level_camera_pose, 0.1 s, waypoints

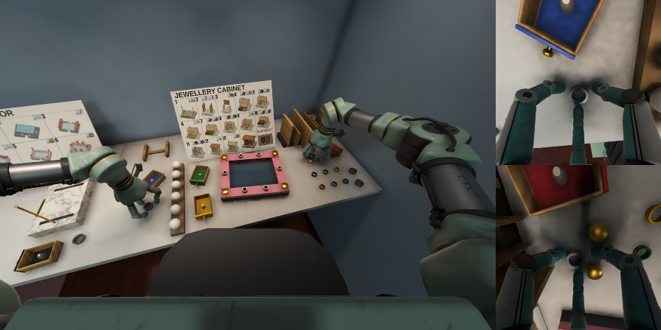R 303 562 529, -1 100 6, -28 5 -96, 46, tips 0 -31 146, 26 16 146, -27 15 147. L -371 565 275, 0 100 0, 82 0 58, 46, tips 0 31 147, 27 -15 147, -26 -15 146. Base. Head 0 50. Camera 1380, 0 77 64, 100 0 0
R576641382499600506472505404046t500500500i500500500m500500500 L407641319500600500582500558046t500500500i500500500m500500500 B500500500 E500500

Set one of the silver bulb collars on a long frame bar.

R576641382499600506472505404045 L407642319501600499582500558046 E499500
